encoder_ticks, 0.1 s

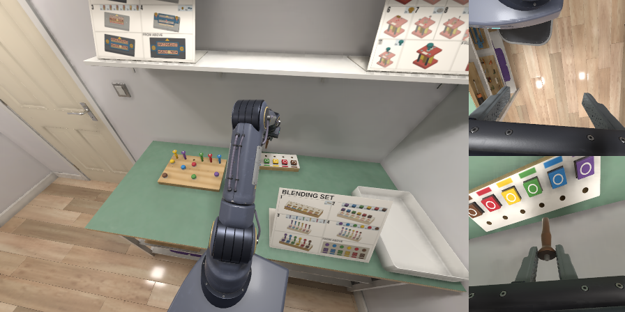R joints 72 29 -22 73 17 32 -10, 101 -824 1013, 2 -47 -88, 100 5 0, 26. L joints -7 -8 7 127 -20 67 23, 278 208 1109, 0 0 -100, 0 100 0, 110. Torso joints 590. Base. Head -67 46. Camera 2 -76 1606, 27 -64 -72, -92 -39 0
2866,2376,1801,2878,2245,2415,1930,26,1965,1956,2125,3496,1821,2812,2308,110,590,0,0,2048,1285,2568

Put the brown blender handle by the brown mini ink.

2977,2413,1850,2811,2297,2446,1840,16,1965,1956,2126,3496,1820,2812,2309,110,590,0,0,2048,1286,2567
